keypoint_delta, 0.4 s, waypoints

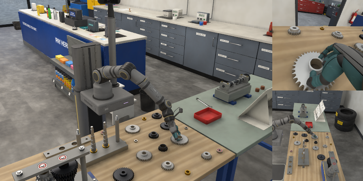R 259 901 1292, 51 85 -13, -24 -1 -97, 22, tips 13 15 91, 13 62 92, 5 37 59. Base. Camera 1733, 0 41 91, 100 0 0

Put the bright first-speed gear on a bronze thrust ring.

R502505501497500486505500517t502522492i504477488m500500498 B500500500
